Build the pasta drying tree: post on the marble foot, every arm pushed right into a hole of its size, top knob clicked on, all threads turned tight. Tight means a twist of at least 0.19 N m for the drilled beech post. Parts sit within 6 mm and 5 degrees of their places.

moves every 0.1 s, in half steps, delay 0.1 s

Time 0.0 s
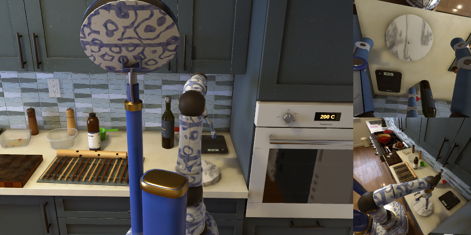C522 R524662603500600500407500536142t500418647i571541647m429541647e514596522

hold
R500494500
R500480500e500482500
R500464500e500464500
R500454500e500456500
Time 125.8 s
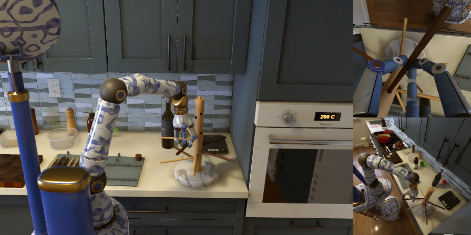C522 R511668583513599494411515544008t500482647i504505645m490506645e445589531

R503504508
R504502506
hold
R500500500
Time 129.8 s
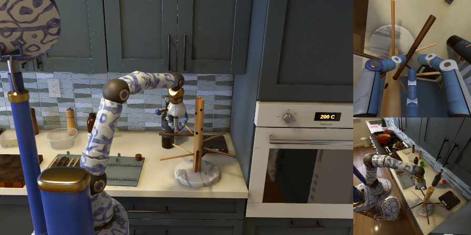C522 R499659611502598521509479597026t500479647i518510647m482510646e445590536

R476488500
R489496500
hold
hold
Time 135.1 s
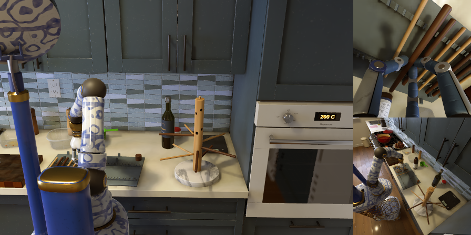C522 R386704611500600500400500506010t500484647i508507645m491507645e422593552

R591438466499510497500
R611448461497512497500
R619456458498512495500
R621460457496514494500
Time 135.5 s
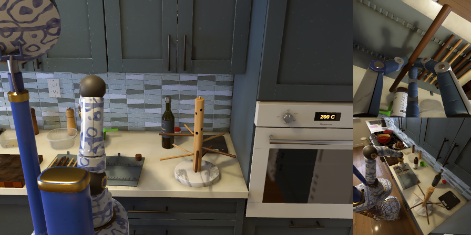C522 R406691604502600500401502514010t500484647i508507645m491507645e425587533

R622460455496514494500
R622460455496516494500
R622460455496516494500
R621460457496516494500
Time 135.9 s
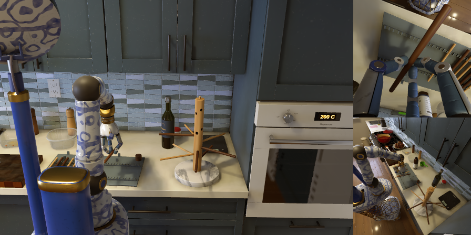C522 R435681594506600498403506526010t500484647i508507645m491507645e423584520

R621460457497516492500
R622460455497516492500
R622462455496516494500
R623462458498514495500
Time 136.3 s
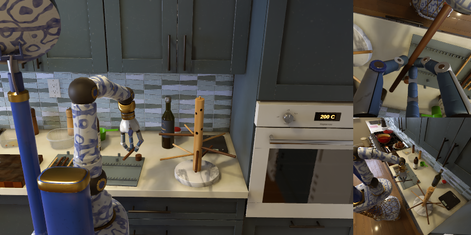C522 R458673586509600496407509535010t500484647i508507645m491507645e423584516

R623462458498512495500
R624462456496512494500
R624462456496512494500
R620466460498508495500
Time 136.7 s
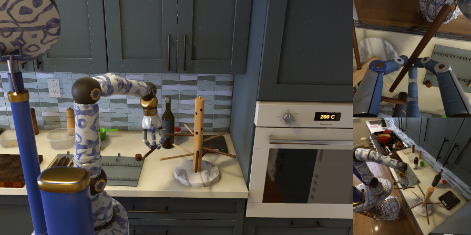C522 R484665577511599494411512543010t500484647i508507645m491507645e428584519

R610470467
R591484492
R568500514
R539506517
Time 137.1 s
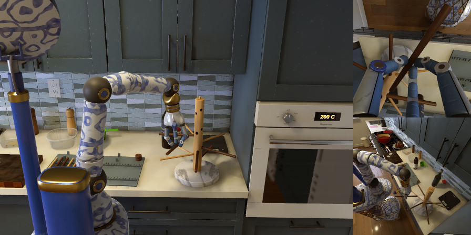C522 R505660572511599494412513545010t500484647i508507645m491507645e437586525

R515502506
hold
R502500501
hold
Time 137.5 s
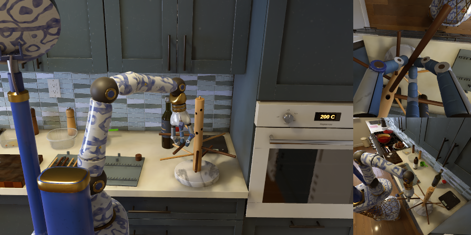C522 R508661574512599493412514545010t500484647i508507645m491507645e438587526

hold
R507500523
R517500542
R516502539
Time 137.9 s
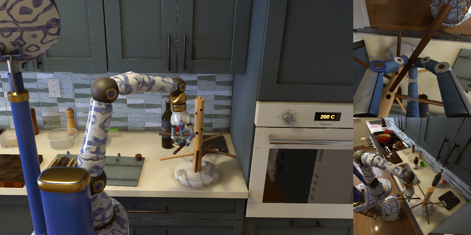C522 R510661577512599493412514545010t500484647i508507645m491507645e441588530

R508500521
R503500508
R503502508
R503504508
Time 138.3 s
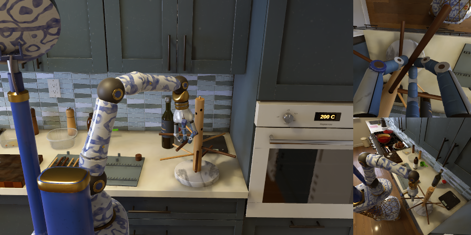C522 R512661582512599493412514545010t500484647i508507645m491507645e443589532

R502504505
R502504505
R502502505
R501502507
